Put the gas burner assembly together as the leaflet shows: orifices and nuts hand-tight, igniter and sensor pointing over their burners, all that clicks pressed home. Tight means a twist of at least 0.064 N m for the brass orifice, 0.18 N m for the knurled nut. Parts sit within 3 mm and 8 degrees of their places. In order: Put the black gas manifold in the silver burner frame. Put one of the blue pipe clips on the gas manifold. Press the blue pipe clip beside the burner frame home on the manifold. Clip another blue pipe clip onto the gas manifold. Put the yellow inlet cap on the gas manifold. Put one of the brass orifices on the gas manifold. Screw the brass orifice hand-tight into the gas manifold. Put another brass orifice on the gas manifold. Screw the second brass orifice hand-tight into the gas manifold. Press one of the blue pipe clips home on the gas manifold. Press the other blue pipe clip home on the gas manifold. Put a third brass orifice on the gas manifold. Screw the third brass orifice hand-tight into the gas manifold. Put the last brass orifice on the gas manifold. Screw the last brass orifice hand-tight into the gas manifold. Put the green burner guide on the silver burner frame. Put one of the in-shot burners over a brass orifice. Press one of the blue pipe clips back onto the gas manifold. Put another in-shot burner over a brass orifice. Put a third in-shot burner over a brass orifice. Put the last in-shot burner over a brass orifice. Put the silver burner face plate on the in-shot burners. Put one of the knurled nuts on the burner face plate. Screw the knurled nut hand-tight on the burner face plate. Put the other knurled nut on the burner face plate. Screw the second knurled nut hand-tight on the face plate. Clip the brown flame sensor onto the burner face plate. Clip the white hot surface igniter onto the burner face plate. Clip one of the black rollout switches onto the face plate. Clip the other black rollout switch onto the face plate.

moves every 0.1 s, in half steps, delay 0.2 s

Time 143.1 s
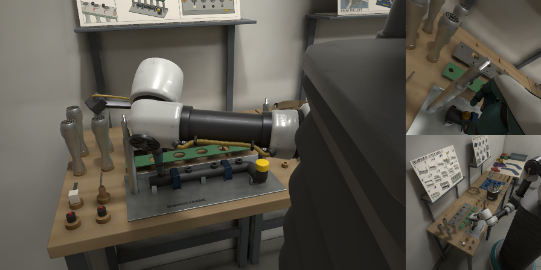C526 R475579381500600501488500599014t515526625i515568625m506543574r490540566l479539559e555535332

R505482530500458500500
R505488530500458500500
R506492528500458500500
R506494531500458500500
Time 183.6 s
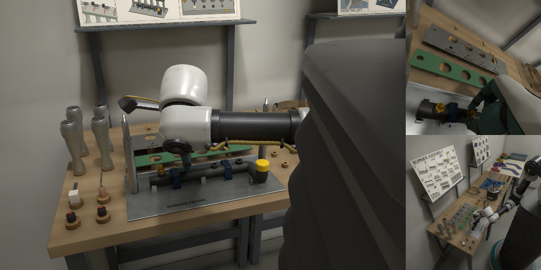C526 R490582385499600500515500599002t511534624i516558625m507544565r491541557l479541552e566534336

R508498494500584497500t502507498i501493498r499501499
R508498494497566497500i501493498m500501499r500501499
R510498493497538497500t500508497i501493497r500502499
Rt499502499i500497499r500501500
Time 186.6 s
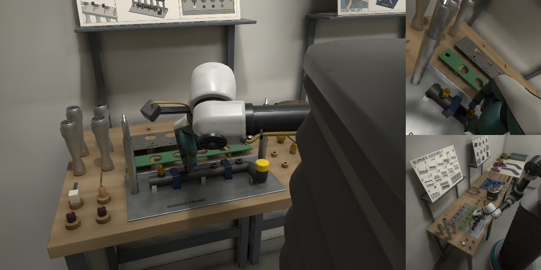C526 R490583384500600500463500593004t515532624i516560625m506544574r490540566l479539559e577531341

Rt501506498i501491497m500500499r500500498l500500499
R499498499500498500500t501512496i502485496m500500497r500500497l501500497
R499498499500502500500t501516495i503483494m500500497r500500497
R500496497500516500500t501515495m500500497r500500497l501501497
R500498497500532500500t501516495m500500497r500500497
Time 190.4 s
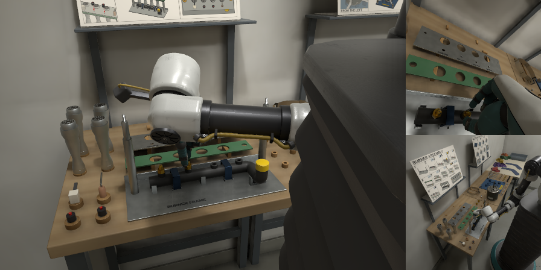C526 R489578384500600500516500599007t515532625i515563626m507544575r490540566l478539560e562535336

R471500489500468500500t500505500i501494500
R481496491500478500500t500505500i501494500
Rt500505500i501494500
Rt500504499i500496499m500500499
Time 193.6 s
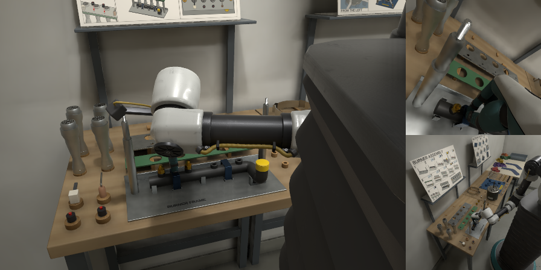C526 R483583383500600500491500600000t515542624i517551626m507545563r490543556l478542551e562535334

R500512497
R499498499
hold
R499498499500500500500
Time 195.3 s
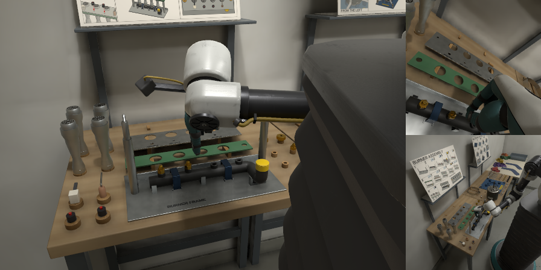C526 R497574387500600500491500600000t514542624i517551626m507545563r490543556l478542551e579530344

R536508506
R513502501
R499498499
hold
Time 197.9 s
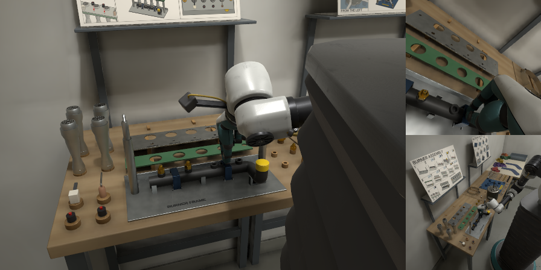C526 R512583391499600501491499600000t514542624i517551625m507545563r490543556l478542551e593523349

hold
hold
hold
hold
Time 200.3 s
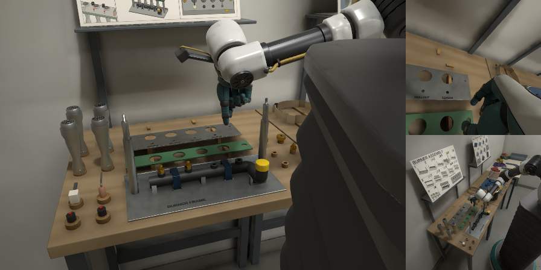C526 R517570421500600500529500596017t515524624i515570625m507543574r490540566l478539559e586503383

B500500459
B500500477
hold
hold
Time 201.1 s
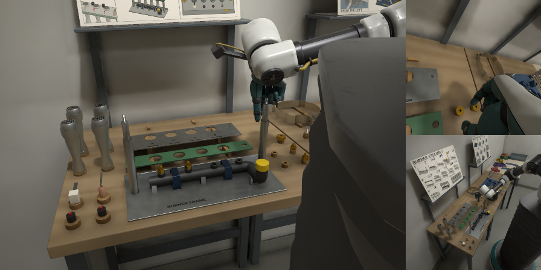C526 R536570425500600500541500591017t515524624i515570625m507543574r490540566l478539559e601503377

R547510468500520500500
R572520450500530500500
R581526442500536500500
R582532437499538499500
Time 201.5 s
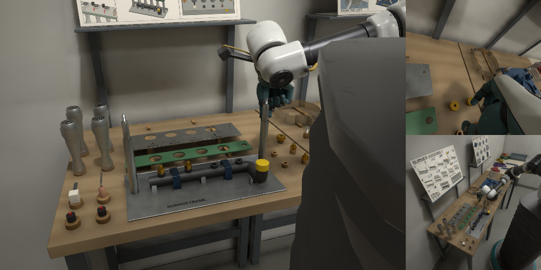C526 R542571421499600500549500587017t515524624i515570625m507543574r490540566l478539559e604501377

R575536436499534499500
R561536445500528497500
R546532455501522499500
R525520474500514500500
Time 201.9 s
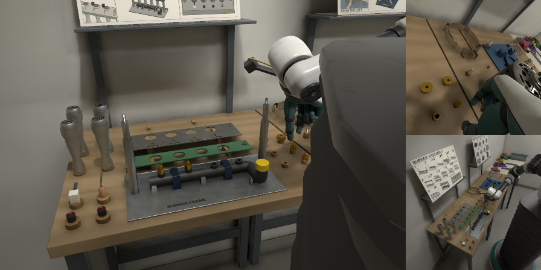C526 R557578409499600500568500573017t515524624i515570625m507543574r490540566l478539559e612499372

R508508488
hold
hold
hold
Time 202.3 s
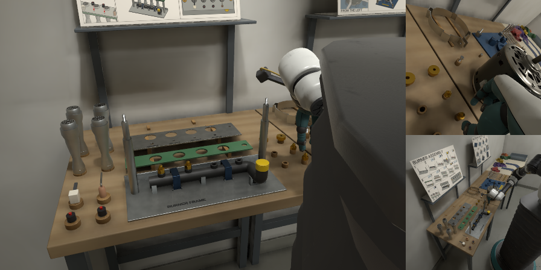C526 R562582405499600500574500568017t515524624i515570625m507543574r490540566l478539559e615503365

R497516500500500497500
R500534500
R499540499
R499530499
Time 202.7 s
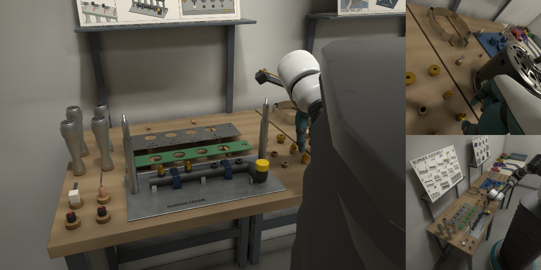C526 R562584405500600500574500568017t515524624i515570625m507543574r490540566l478539559e614504364

R499520499
R499512499
hold
R497500500
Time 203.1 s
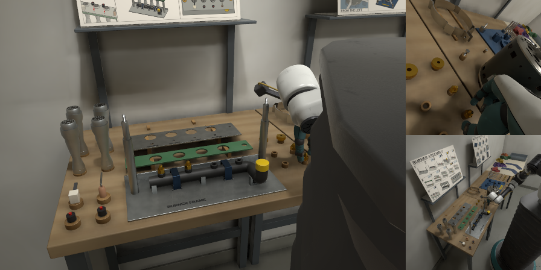C526 R562590405501600500574500568017t515524624i515570625m507543574r490540566l478539559e612511357

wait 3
Rt500504500i500495500
hold
Rt500504500i500495500
Rt500503500i500495500
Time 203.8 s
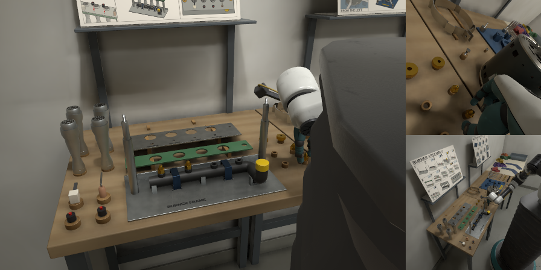C526 R562590405501600500574499568016t515525624i515569625m507543574r490540566l478539559e611512357

Rt500503500i500495500
Rt500503500i501495500
Rt500503500i501495500
Rt500504500i501495500
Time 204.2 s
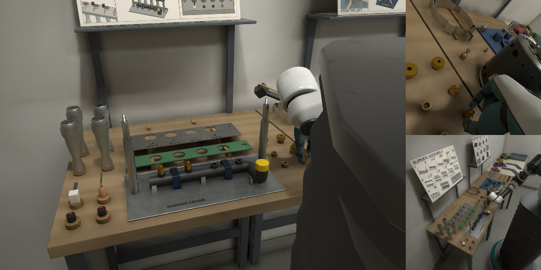C526 R562590405501600500574499568008t515529624i515562626m507543574r490540566l478539559e611512357

Rt500501500i500497499
Rt501506498i501494497m500500499r500500498l501500499
Rt501510497i502490496m500500497r500500497l501500497
Rt501511497
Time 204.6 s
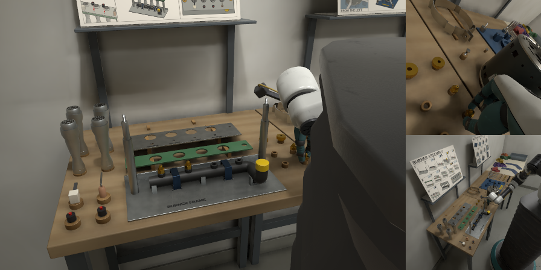C526 R562590405501600500574499568005t515531625i516559626m507543574r490540566l478539559e611512357

Rt501511497i501490497m500500497r500500497l501500497
R497494497m500500497r500500497
R494478500m500500497l500500498
R489456506500498500500m500500497r500500497l500500498
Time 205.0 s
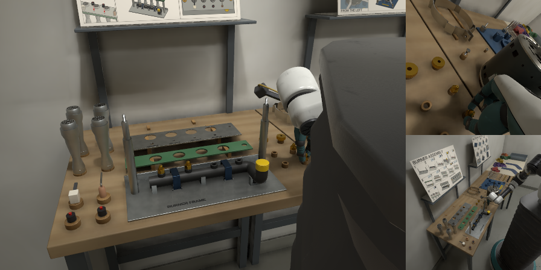C526 R562590405501600500574499568003t515532624i517558625m507544571r490540563l479539557e611512357

R469436523500496500500
R450426538500494500500t503510497m500500497r500501497l500501498
R430424552500492500500
R419430556499492499500m500500497r500501498l500501498
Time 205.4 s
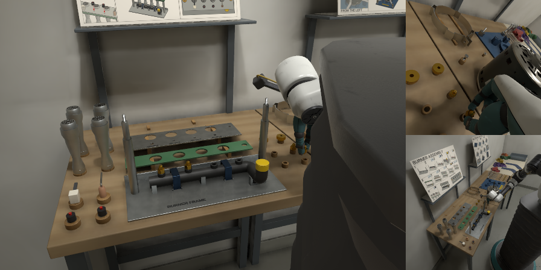C526 R561585406500600500573500568003t514532624i516558625m507544567r490540560l479539554e612507363

R411444556499494499500
R401458549
R395480529m500501499r500501499l500501499
R392500500500502500500
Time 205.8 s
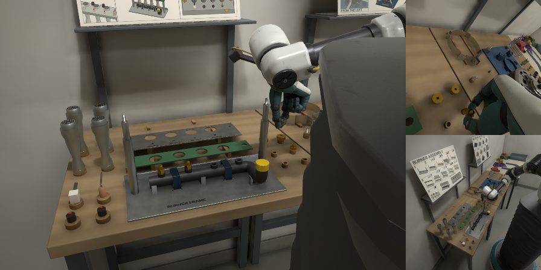C526 R546571417501600500570500572003t515532624i516558625m507544564r490541557l478541552e603503375

R399516461
R407520433503502500500r500502499
R420522413
R429522404t502507498i501494498
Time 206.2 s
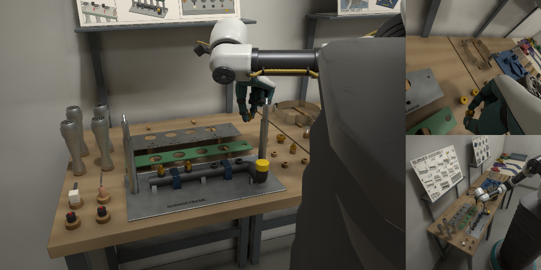C526 R526570419500600499570501571004t515532624i516558625m507545563r490542556l478542551e580522365

R438522402t501504499i500497499m499500501r499500501l501500501
R444522405m499500502r500499502l501499502
R454520418t501504499m500499503r500499503
R466518434l500499502
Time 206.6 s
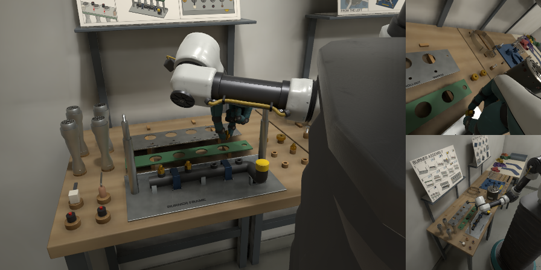C526 R512574402501600500570500571004t515532624i516558625m507545563r490543556l478542551e564533345

R481510462
hold
hold
R501498499
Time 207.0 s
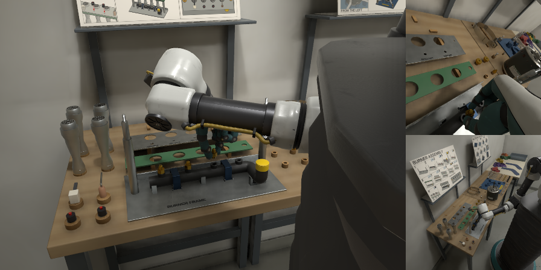C526 R504578389501600500570499571004t515532624i516559625m507544566r490542559l478540553e556535332

hold
hold
hold
R503498497
hold
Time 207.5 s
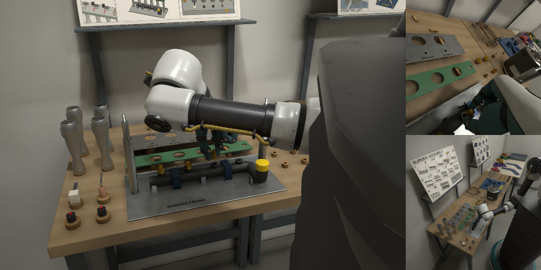C526 R504578389500600500570500571004t515532624i516559625m507544566r490542559l478540553e556535332

hold
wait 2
R499500499
R501504499
R501506499499500499500
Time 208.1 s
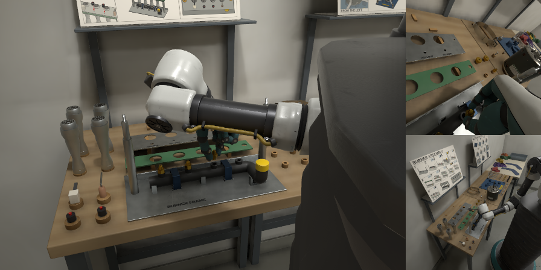C526 R505578389500600500570500571004t515532624i516559625m507544566r490542559l478540553e557535331

R501506499
R499506499
R500506497
R500504497
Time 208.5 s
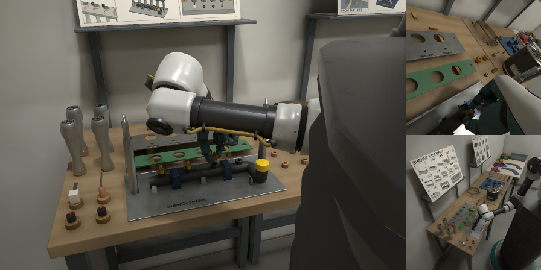C526 R505580389501600499570500571004t515532624i516559625m507544566r490542559l478540553e557535332

R501504499
R500504500
hold
R499500499
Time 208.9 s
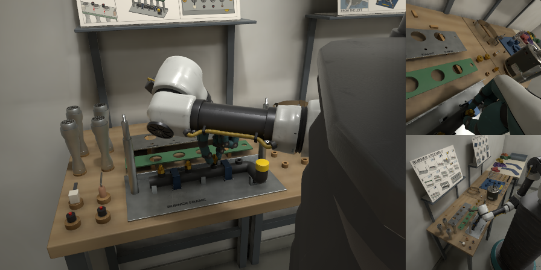C526 R505581389501600499570500571004t515532624i516559625m507544566r490542559l478540553e557535331

Rt501505499i501495499m500500501
Rt501504499i501496499
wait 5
R500498500
hold
hold
R500498497501508501500
R500498497501518501500
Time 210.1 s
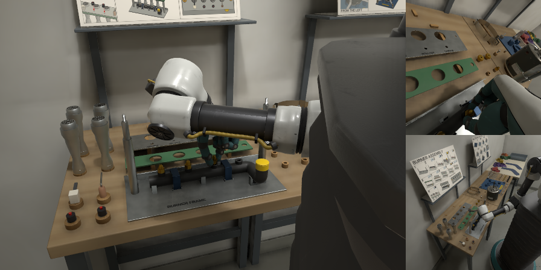C526 R505582389501600499570500571004t516532624i516558625m507544567r490542559l478540553e557535332

R500498497500526500500
R499498499500530500500t501503499i500497499
Rt500501500i500499500
R500496497500500500500t500499500i500501500
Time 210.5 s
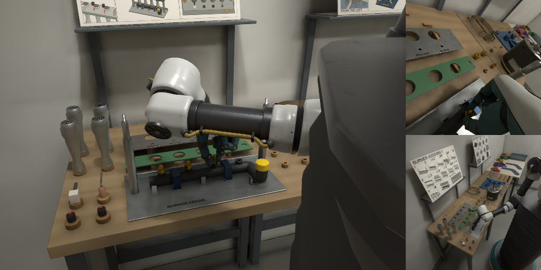C526 R505582389500600500577500564004t515532624i516558625m507544567r490542559l478540553e555535332

R500496497500462500500t500497500i500503500
R500496497500434500500t500501500i500499500m499500507r500498507l501499506
R500498497500444500500t500506499i500494498m499500505r500498505l501499505
R500498497500482500500t501508499i501492498m500500501r500500501l500500501
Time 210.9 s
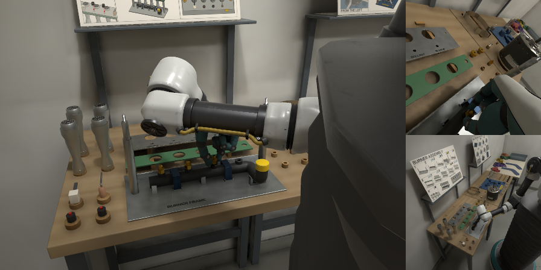C526 R505582389500600500577500564006t515530624i516559625m507544567r490542559l478540553e555535332

R499498499500534500500t500506499i501494498m500500497r500500497l500500497
R499498499500566500500t500503499i501496499m500500498r500500498l500500499
R499498499501554499500t500501500i500499500m500500501r500500501l501500501
R499496499501518499500t501498500i499502500m500500502r500500502l500500502
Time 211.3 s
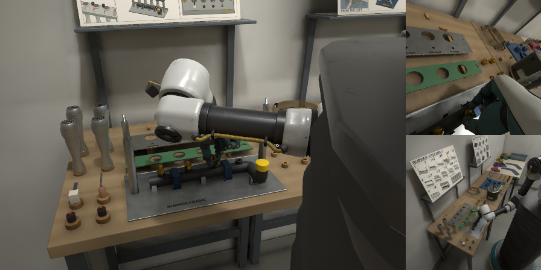C526 R505582389500600499566500575004t516532624i516558625m506544570r490541562l478540556e558535331

R500496497500466500500t501497500i499503500m500500502r500500502
R501496499499434501500t500502500i500498500m500500503r500500503l500500502
R503498497500444500500t500507499i501493499m500500501r500500501l501500501
R501498499500482500500t500509498i501492498m500500497r500500498l501501498
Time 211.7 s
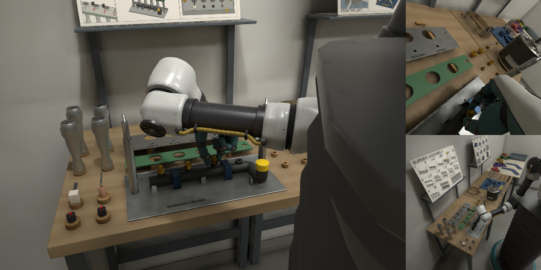C526 R505582389500600500577500564006t515530624i516560625m506544571r490540563l478539557e555535332

R499500499500534500500t500509498i501493498
R499498499500566500500t500505499i501496499m500500498l500500499
R499496499501556499500t500501500i500499500m500500502r500500501l500499501
R500496497501520499500t502498500i500502500r500500502l500500502
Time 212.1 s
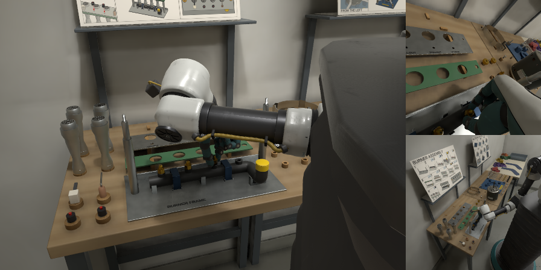C526 R505582389500600499566501575003t516532624i516557625m506544570r490540563l479540557e558535331

R500498497500466500500t501496500i499503500m500500502l500500502
R500498497500434500500t501501500i500499500l500500501
R501498499500444500500t500505499i501496499m500500502r500500502l500499501
R501496499500482500500t500510498i501491497m500499500r499500500l500500499
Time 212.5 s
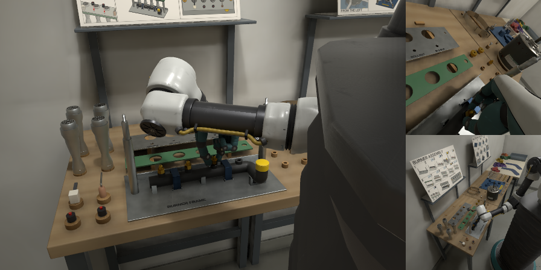C526 R505582389500600500577500564006t516530624i516559626m506544572r490540564l479540558e555535332

R499498499501534501500t500513497i502487496m500500497r500500497l501500497
R499498499500566500500t500509497i501491497m500500498r500500498l501500498
R499496499501554499500t500502499i500498499m500500501r500500501l500500501
R499496499500518500500t502498500i500502500m500500502r500500502
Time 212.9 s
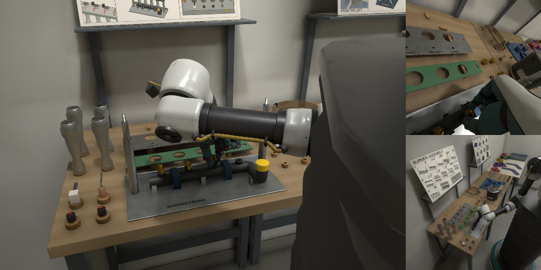C526 R505582389500600500566500575003t516532624i516557625m506543572r490540564l479539557e558535331

R500496497500466500500t502496500i500505500r500500502
R500496497500434500500t500502500i500499500m500500502r500500502l500500502
R503496497500446500500t500507499i501493499m500500501r499500500l501500500
R501496499500482500500t500512498i501489497m500500497r500500497l501500497
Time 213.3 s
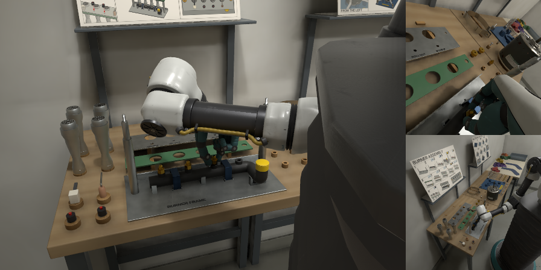C526 R505582389500600500577500564006t516530624i516560625m506544573r490540565l478539558e555535332

R500498500500534500500t501512497i502488496l501500497
R499500499501566499500t500509497i501492497m500500498l500500499
R499498499501556499500t500503499i500498499m500500502r500500501l500500501
R499496499500518500500t502498500i500502500r499500502l500500502
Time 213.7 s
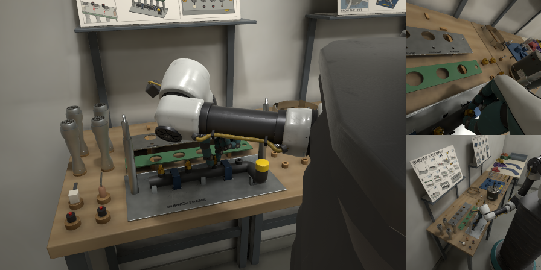C526 R505582389500600499566500575003t516532624i516557625m506544571r490540563l479539557e558535331

R500496497500466500500t502496500i500504500m500500502
R501496499500434500500t500502500i500499500m500500502r500500502l500500502
R501498496500444500500t500507499i501494499m500499500r500500501l500500501
R501498499500482500500t500512497i501489497m500500497r500501497l500500498
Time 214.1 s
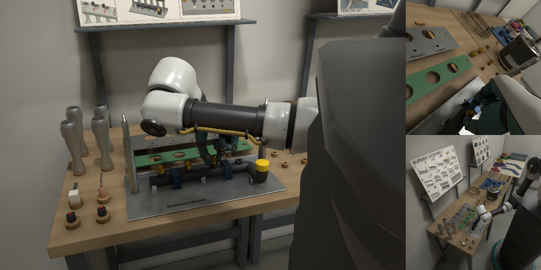C526 R505582389500600500580500560005t515531624i516559625m507544573r490540564l479539558e555535333

R499498499500534500500t501513496i502489496m500500497r500500497l501500497
R499498499500566500500t500509497i501492497m500500498l501500499
R499496499500554500500t500503500i500498500m500499501r500500502l500500501
R499496499501518499500t502498500i500502500m500500502r500500502
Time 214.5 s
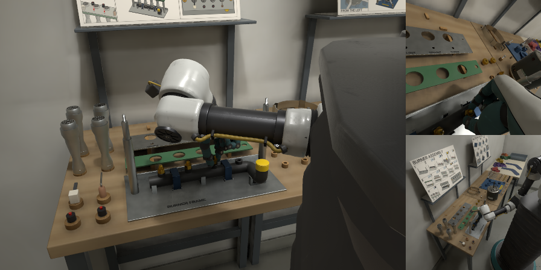C526 R505582389500600499566500575003t516532624i516557625m507544571r490540563l478539557e558535331

R501496499500466500500t502496500i500504500r500500502l500500502
R500498497500434500500t501504500i500501500m500500502r500500502
R503498497500444500500t500505499i500496499r500500501
R500498497500482500500t500509498i501491498m500500499r500500499l501500499
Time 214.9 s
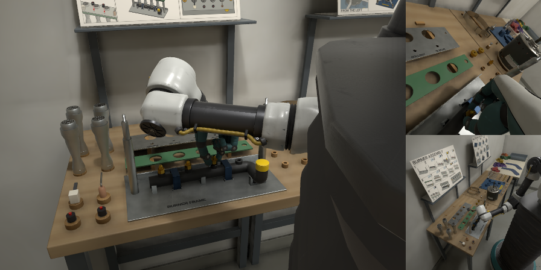C526 R505582389500600500577500564006t516531624i516560625m507544573r490540565l478539558e555535333

R500498500500534500500t500512496i502488496m500500497r500500497l501500497
R500498500500566500500t499509498i501492498m500500498r500500498l501500498
R499496499501556499500t500503499i500498499m500500501r500500501l500500501
R499496499501518499500t502498500i500503500
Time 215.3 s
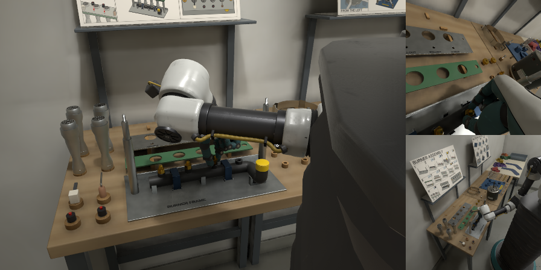C526 R505582388500600499562500579003t516532624i516558625m507543573r490540565l479539559e558535331

R500496497500466500500t503497500i500504500m500500502r500500502
R501496499499434501500t500502500i500499500l500500501
R503496497500444500500t499507499i500494499m500500499r500500499l501500500
R501498499501482501500t500512497i501490497m500500497r500500497l501500497
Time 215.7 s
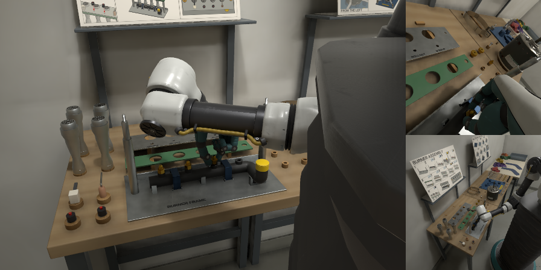C526 R505582389500600500577500564006t516531624i516560625m507543574r490540565l479539559e555535333

R499498499501534501500t500512497i502491497
R499498499500566500500t500509498i501493498l500500499
R499496499500554497500t500503500i500498500m500500501r500500501l500500501
R499496499500518497500t501498500i499502500m500500502r500500502l500500502
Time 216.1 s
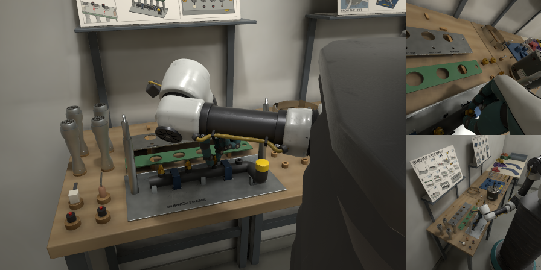C526 R505582389500600500562500578003t516532624i516557625m507543572r490540564l479539557e559535331

R500498497500466500500t502496500i500503500
R500498497500434500500t501503499i500501500m499500502r500500502l500500502
R503498497500446500500t500506499i501497500
R501496499501482501500t500511498i501492498m500500499r500501499l500500499
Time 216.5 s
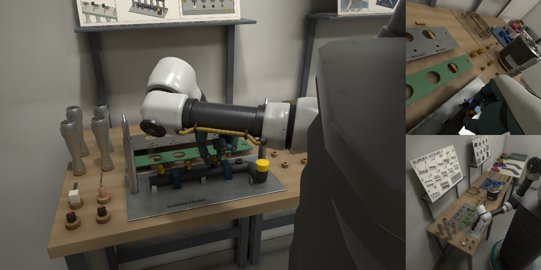C526 R505582389500600500577500564006t516531625i516560625m507543573r490540565l479539558e555535332

R500498500501534501500t500513496i502489496m500500497r500500497l501500497
R500498500500566500500t500510497i501492497m500500498r500500498l501500498
R499496499500556500500t500503499i500499500m500500501r500500501l500500501
Rt501498500i499503501r500500502
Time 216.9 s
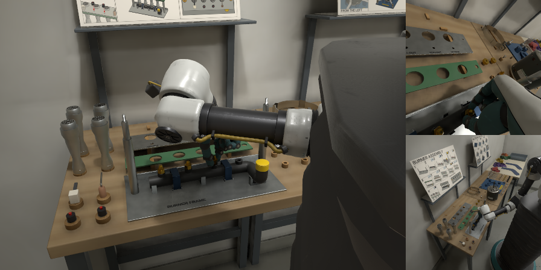C526 R505582389500600500566500575003t516533625i516558625m506543572r490540564l479539558e559535330

R501496499500504500500t502496500i499504500m500500502r500500502
Rl500500501
hold
Rt500500501i500502500
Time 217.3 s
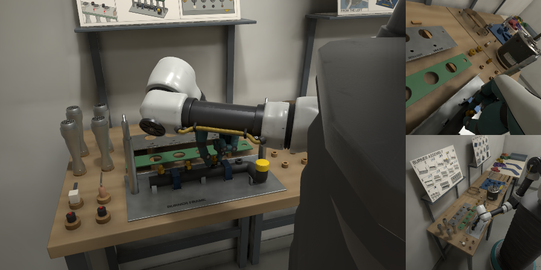C526 R505582389500600500582500557005t515531624i516560625m506543573r490540565l479539559e553534334

Rt500501500
R498498496500480500500t499501500
R498498496500444500500i499501501
R500498494501436499500t499505500i500497501
